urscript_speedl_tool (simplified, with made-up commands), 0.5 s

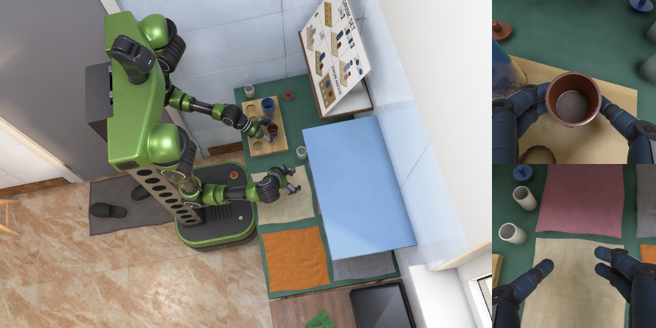R -21 1667 619, 50 85 16, 30 0 -95, 50, tips 0 -34 145, 12 33 147, -12 33 147. L -109 1771 914, 65 71 27, 36 2 -93, 48, tips 0 32 145, 12 -32 146, -12 -33 146. Base. Camera 1825, -12 91 39, 99 13 0

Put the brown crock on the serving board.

right: speedl(in_tool([0.000, 0.000, 0.000, 0.00, 0.00, 0.00]), a=5)
right: rq_move(153)
right: set_thumb([0.000, 0.000, 0.000])
right: set_index([0.000, 0.000, 0.000])
right: set_middle([0.000, 0.000, 0.000])
left: speedl(in_tool([-0.007, 0.000, 0.006, 0.00, 0.00, 0.00]), a=5)
left: rq_move(192)
left: set_thumb([0.000, 0.027, 0.009])
left: set_index([0.000, -0.022, 0.006])
left: set_middle([0.000, -0.024, 0.007])
set_base([0.000, 0.000, 0.000])
